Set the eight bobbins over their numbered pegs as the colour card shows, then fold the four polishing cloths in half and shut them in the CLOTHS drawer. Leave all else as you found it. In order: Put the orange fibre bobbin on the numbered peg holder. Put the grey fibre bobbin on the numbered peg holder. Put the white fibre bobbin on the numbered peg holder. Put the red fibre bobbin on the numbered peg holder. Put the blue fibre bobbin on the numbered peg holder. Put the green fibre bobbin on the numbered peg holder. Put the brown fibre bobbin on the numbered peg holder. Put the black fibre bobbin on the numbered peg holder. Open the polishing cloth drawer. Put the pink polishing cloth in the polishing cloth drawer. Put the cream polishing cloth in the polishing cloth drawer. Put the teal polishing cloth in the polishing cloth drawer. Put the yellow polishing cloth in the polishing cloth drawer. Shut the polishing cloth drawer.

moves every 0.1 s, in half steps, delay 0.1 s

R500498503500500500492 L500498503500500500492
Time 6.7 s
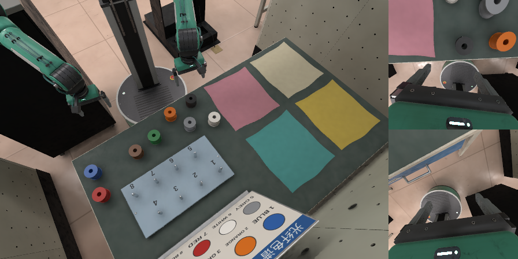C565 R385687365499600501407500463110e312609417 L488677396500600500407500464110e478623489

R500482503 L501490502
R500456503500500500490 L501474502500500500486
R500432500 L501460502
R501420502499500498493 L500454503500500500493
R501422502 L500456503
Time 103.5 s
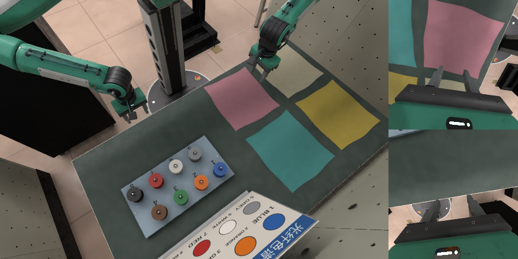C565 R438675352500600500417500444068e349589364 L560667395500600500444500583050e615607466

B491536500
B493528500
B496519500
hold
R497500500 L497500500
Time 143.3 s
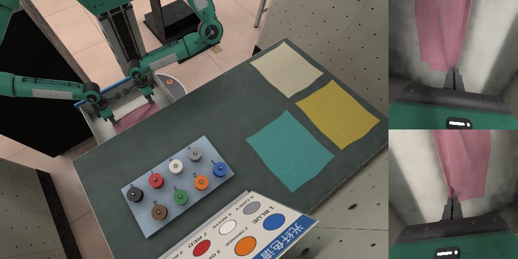C565 R387730371513597480555476420003e303629365 L432730402513597481446523581002e510651442

R489510519 L489510519497500500500
R493506513497500500500 L493506513e493502498
R496502508 L496502508499500498500
hold
hold
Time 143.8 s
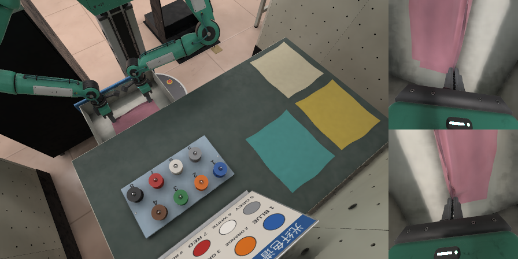C565 R385733375514597479555474420003e302630368 L430733406514597479445526580002e507652443

hold
hold
R501498502500500500529 L501500502500500500530
hold
hold
L500498503
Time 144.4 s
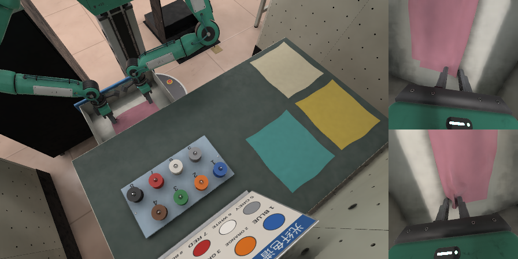C565 R385733375514597479555474420032e302630368 L430733406515597479445526580033e507653443

hold
hold
hold
R496486508 L498486507
R491472512500500500503 L493472511500500500503
R491454512501500502500 L493456511501500502500
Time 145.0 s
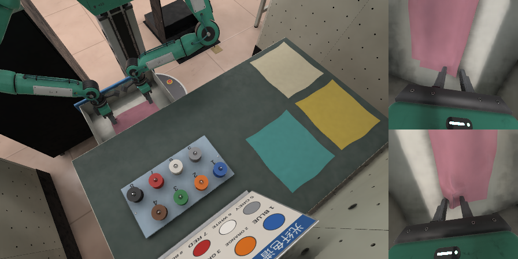C565 R384732376514597479555474420032e301629368 L430732406515597479445526580032e507653443

R495444509502500503500 L495444509502500503500
R499430506505500504503 L498430507505500504500
R500422503506500505507e489458473 L501422504506500505506e521478481
R498412501509500505500 L501414502509500505500
R500408503509500505504 L501410502509500505504
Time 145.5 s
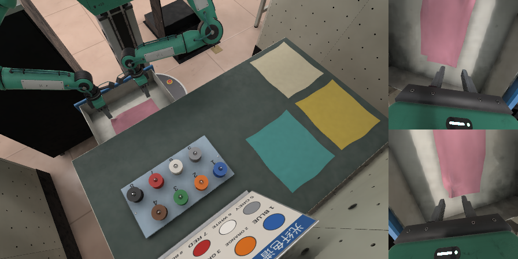C565 R383717377512598482555478419042e298621364 L428717408512598482445522581041e511649441

R500406503508500507500 L500406503509500505500
R504406502509500508503 L504406502508500507504
R519410498511500507500 L517412499509500505500
R539420495509500505500 L538422493509500505500e540464489
R564442488508500507500 L561442488509500505500
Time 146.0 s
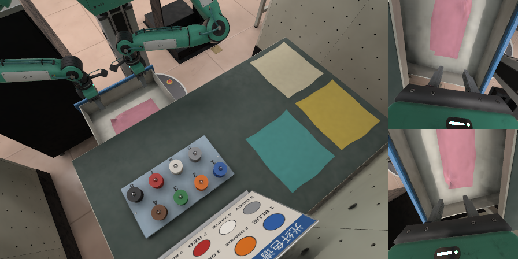C565 R384693377507599491556489418049e296611359 L430693408506599490444512582049e516644437

R580466483506500505500 L579466484506500505500
R590482483506500505500 L588484482505500504500
R592490481505500504500 L592490481505500504500
R592492484502500503500 L590492483505500504500
R590492483502500503500 L590494483505500504500
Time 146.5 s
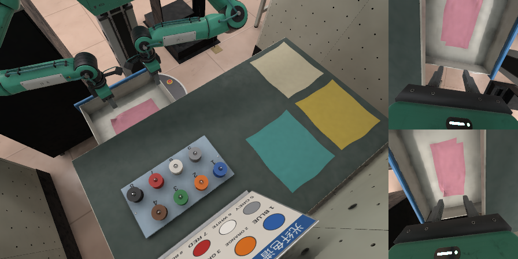C565 R404685372502600497556497417049e314624352 L449684403502600496444504583049e533633442

R592494484504500502500 L590494483
R595494485 L592494484501500502500
R594496487501500502500 L591496487501500502500
R591496490 L593498489
R592496491 L594498490
